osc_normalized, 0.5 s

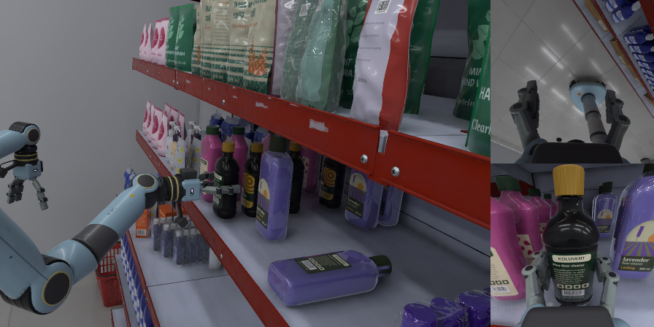R 686 -411 1208, 76 -64 -1, -64 -76 0, 69. L 615 241 1033, 0 0 -100, 0 -100 0, 104. Camera -275 -827 1546, 90 36 -26, 38 -92 7

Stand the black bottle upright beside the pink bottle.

[-0.001, 0.000, -0.012, 0.000, 0.000, 0.000, -0.13, 0.000, 0.000, 0.000, 0.000, 0.000, 0.000, -1.00]
